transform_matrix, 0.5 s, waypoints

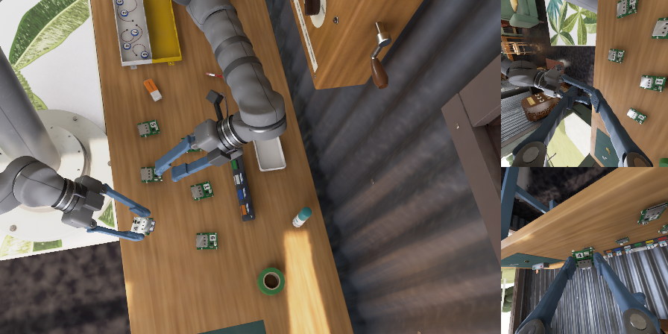R 594 -35 84, 69 38 -61, -49 87 -1, 38. L 583 76 187, -40 -59 -70, 56 45 -70, 30. Camera 842 -194 1165, -13 37 -92, 77 63 14
right matrix: -0.529 -0.489 0.693 0.594 -0.303 0.872 0.384 -0.035 -0.792 -0.007 -0.610 0.084; gripper: 0.038
left matrix: -0.726 0.561 -0.398 0.583 0.670 0.445 -0.594 0.076 -0.156 -0.698 -0.699 0.187; gripper: 0.030

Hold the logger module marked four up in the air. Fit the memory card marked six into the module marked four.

right matrix: -0.807 -0.195 0.558 0.651 -0.145 0.980 0.132 -0.046 -0.573 0.026 -0.819 0.063; gripper: 0.028
left matrix: -0.725 0.561 -0.401 0.584 0.672 0.445 -0.593 0.077 -0.154 -0.699 -0.699 0.187
